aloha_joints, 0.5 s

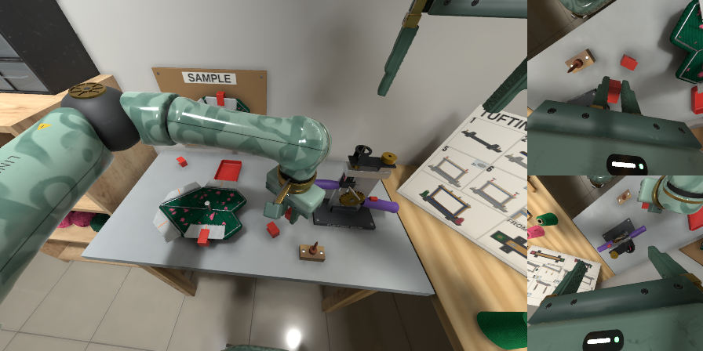R joints 149 39 -99 96 -102 133 -151, 462 -192 385, 1 0 -100, 32 95 0, 110. L joints 110 8 -97 102 124 -100 84, 437 -31 103, 1 -1 -100, 64 77 0, 21. Torso joints 204. Base. Head 5 47. Camera 208 7 476, 68 7 -73, 10 -100 0
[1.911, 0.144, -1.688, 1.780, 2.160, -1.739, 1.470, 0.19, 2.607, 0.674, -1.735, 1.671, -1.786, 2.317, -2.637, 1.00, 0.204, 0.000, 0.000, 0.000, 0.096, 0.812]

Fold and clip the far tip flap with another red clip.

[1.977, 0.498, -1.507, 1.927, 2.421, -2.027, 0.810, 0.00, 2.606, 0.674, -1.735, 1.672, -1.787, 2.316, -2.636, 1.00, 0.204, 0.000, 0.000, 0.000, 0.096, 0.812]
